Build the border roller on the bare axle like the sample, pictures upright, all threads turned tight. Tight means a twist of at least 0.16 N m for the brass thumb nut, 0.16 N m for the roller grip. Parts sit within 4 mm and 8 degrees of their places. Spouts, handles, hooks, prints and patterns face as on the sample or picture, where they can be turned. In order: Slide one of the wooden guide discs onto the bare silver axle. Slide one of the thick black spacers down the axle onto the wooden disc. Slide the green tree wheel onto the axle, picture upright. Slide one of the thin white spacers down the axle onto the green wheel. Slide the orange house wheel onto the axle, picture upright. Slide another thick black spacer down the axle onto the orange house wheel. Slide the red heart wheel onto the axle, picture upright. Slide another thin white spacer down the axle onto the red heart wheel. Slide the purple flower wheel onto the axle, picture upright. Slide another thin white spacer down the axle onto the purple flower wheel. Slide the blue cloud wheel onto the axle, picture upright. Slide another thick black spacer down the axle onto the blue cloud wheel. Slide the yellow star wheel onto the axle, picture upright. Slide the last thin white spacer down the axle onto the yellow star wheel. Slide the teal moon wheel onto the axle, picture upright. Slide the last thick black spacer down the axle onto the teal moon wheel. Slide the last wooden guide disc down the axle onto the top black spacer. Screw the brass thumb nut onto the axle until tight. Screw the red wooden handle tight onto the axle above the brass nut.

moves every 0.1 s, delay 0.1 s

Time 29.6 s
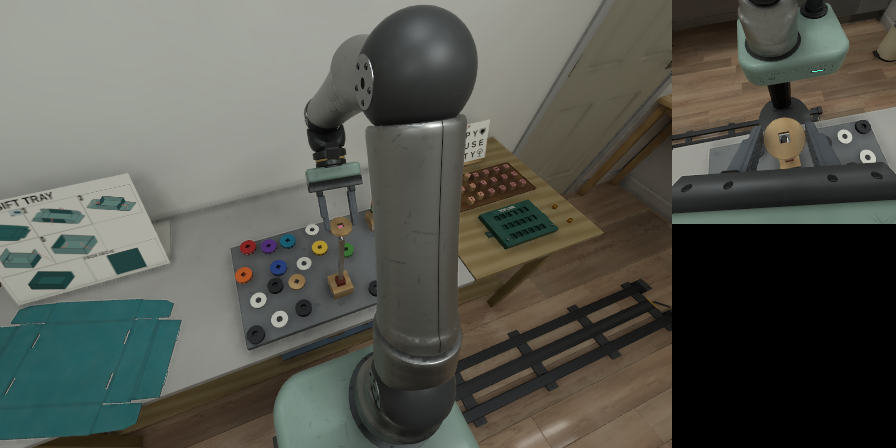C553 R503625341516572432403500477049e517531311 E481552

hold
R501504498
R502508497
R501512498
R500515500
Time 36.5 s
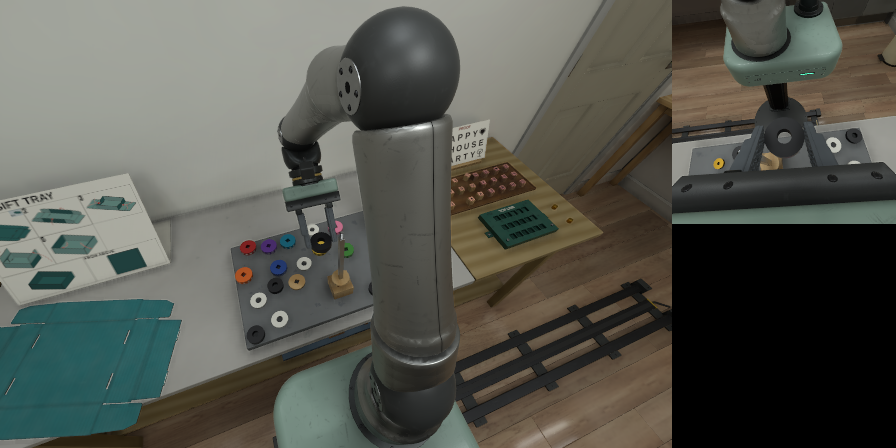C553 R494627335520572434404500471045e513531310 E481552

R526496518
R514500510
R504500504
hold
R500501500
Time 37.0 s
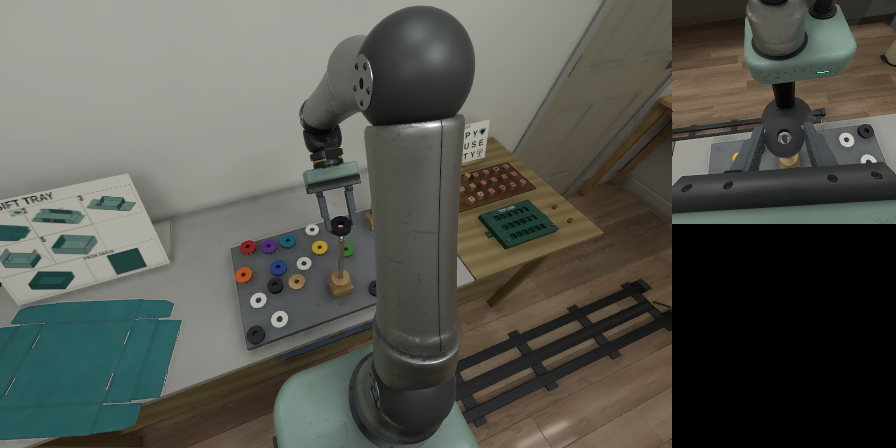C553 R503625341521572433404500470045e516531311 E481552

hold
hold
R501503498
R502507496
R501511497
R500514500
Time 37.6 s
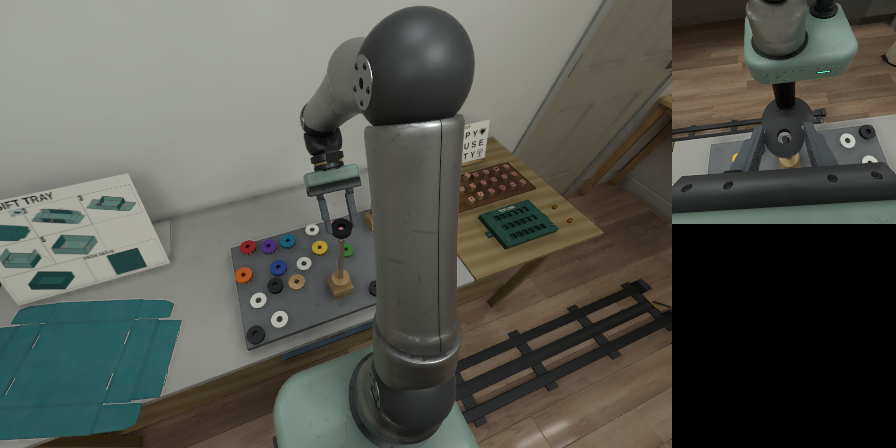C553 R504626340521571433404500470045e516531311 E481552

R500515500
R500517500
R500523500
R500532500
R500541500
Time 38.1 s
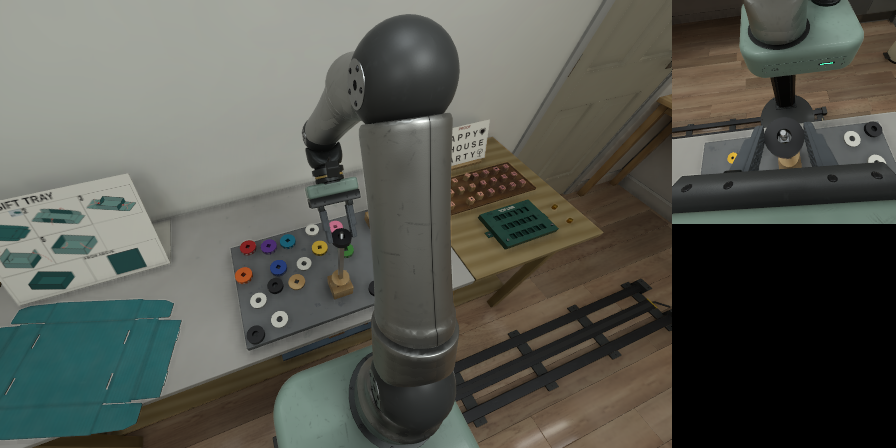C553 R504638340521571433404500470045e515536319 E481552

R500548500501500500500
R500551500
R500551501
R500551501
R500549500e497530528
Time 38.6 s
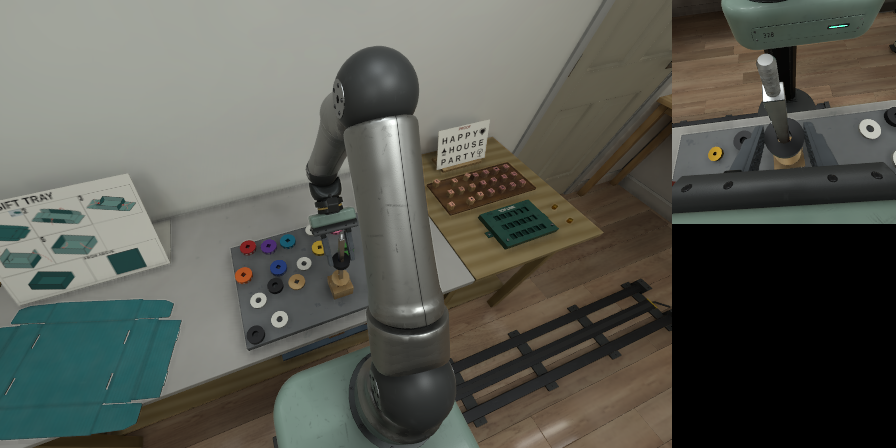C553 R504663340521571433404500470045e511546331 E481552

R500537500
R500524500
R500512500
R500505500500500500514
hold
